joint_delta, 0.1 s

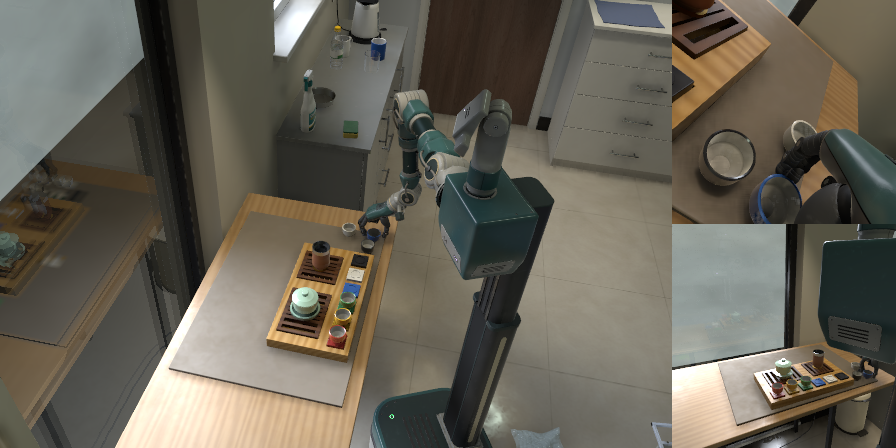R joints 23 95 -118 103 -60 -46 171, 122 -515 44, 0 -1 -100, 90 -44 1, 56, tips 15 11 124, 23 82 125, 7 82 125, -10 40 66, -21 39 60. Torso joints 812. Base. Camera 703 1066 1538, -20 -73 -66, -97 23 4

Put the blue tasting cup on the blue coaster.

R500500500500500500500493t500506500i500495500m500494500r500500500l501500500 B500500500
